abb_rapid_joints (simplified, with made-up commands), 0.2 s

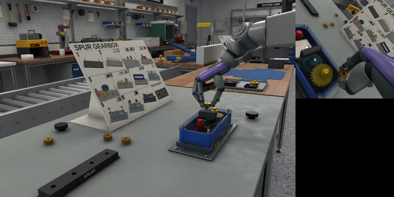R joints 18 84 113 34 -67 -68, 681 -99 924, -1 1 -100, 76 66 -1, 16, tips 15 32 121, 24 62 123, 5 64 123, -8 28 68, -16 30 59. Torso joints 692. Base. Camera 207 507 1137, 77 -59 -25, -62 -79 -2
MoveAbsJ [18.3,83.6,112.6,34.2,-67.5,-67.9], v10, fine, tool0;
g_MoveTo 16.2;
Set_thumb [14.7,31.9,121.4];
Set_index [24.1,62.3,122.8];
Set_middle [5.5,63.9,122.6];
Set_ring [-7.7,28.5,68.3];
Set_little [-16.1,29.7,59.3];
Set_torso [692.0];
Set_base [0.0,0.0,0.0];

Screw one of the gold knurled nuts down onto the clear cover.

MoveAbsJ [15.1,83.1,70.2,22.0,-51.9,-37.8], v1000, fine, tool0;
g_MoveTo 1.5;
Set_thumb [16.1,45.9,116.6];
Set_index [22.5,52.7,120.7];
Set_middle [5.4,56.5,119.9];
Set_ring [-7.7,28.5,64.3];
Set_little [-15.4,30.0,59.1];
Set_base [-0.1,0.0,0.0];
